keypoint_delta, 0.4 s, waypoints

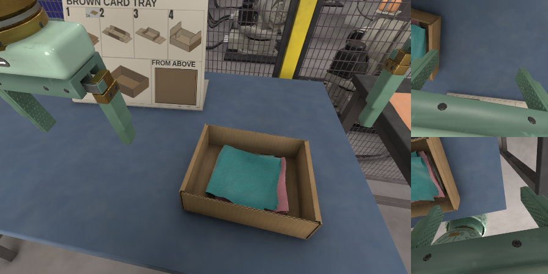R 280 170 204, -2 100 -8, 98 0 -20, 110. L -156 171 196, 4 99 14, -98 1 21, 110. Base. Head 12 44. Camera 374, 0 70 72, 100 0 0

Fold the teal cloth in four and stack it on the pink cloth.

R502500499500500499501499501 L500500500498499500498500500 B500500500
